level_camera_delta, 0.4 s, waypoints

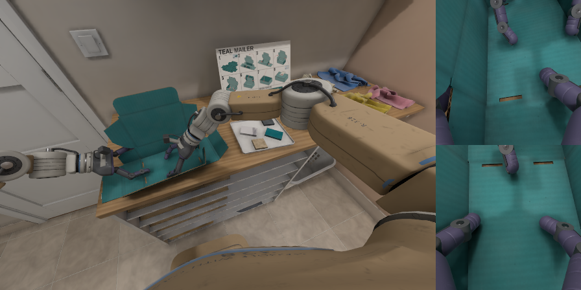R -186 465 299, -64 74 -22, -33 0 94, 67, tips 0 -40 145, 0 43 146. L -277 452 314, 75 52 42, 37 20 -91, 75, tips 0 44 146, 0 -48 146. Base. Camera 482, 0 76 65, 100 0 0

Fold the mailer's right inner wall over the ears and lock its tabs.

R502508497500499498501t500498501i500497500 L501509495513509511484t500500500i500512500 B500500500
